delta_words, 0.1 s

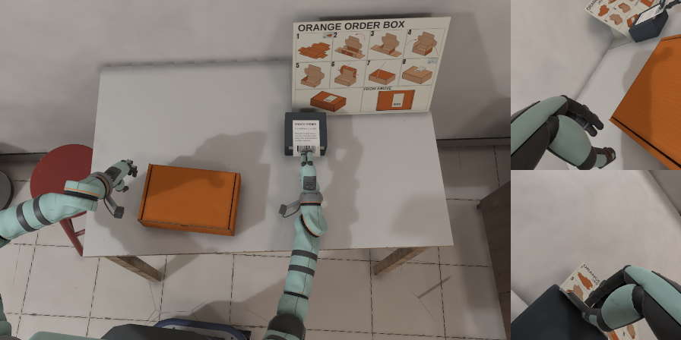R 110 1246 498, 1 42 91, 1 -91 42, 0, tips 13 32 104, 18 43 105, 4 43 105. L -361 1171 398, 2 100 5, -36 5 -93, 28, tips 13 -19 105, 18 -59 105, 3 -59 105. Base. Camera 1326, -2 94 34, 100 3 0

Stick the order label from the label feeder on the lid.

R right 1 up 15 near 1 tipaway 0 open 1t501506498i499497499m499496498 L right 0 open 1t500500500i500500500m500500500 B500500500
